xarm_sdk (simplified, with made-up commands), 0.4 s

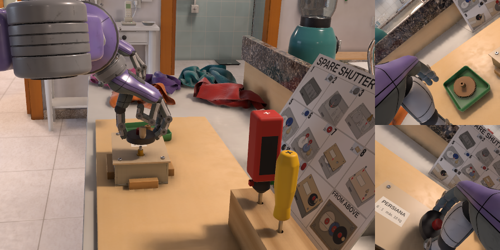R 501 -28 116, 0 0 -100, 100 0 0, 51, tips 15 11 124, 24 77 125, 6 78 125, -10 43 56. L 475 269 149, 0 0 -100, -100 1 0, 85, tips 15 3 124, 21 -96 126, 4 -97 125, -12 -98 122. Base. Camera 414 -905 445, 19 92 -33, 98 -19 3
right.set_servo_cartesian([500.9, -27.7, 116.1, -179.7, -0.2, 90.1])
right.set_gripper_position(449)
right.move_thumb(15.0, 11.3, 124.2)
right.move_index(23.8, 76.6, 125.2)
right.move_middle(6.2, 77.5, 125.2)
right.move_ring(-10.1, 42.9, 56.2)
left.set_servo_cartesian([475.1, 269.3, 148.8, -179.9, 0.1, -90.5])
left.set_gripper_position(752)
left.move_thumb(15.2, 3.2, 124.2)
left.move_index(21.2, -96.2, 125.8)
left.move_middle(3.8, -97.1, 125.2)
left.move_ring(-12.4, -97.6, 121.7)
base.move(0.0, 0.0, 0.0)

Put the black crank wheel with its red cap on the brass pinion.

right.set_servo_cartesian([500.6, -24.1, 104.0, -179.9, -0.4, 90.2])
right.set_gripper_position(319)
right.move_thumb(17.0, 26.3, 123.2)
right.move_index(22.9, 69.2, 124.2)
right.move_middle(6.2, 68.9, 123.2)
right.move_ring(-10.0, 42.1, 56.7)
left.set_servo_cartesian([475.0, 269.1, 148.9, -179.9, 0.0, -90.6])
left.set_gripper_position(750)
left.move_thumb(15.3, 2.4, 124.4)
left.move_index(21.2, -96.4, 125.8)
left.move_middle(3.7, -97.0, 125.2)
left.move_ring(-12.4, -97.6, 121.8)
base.move(-0.2, 0.0, 0.0)
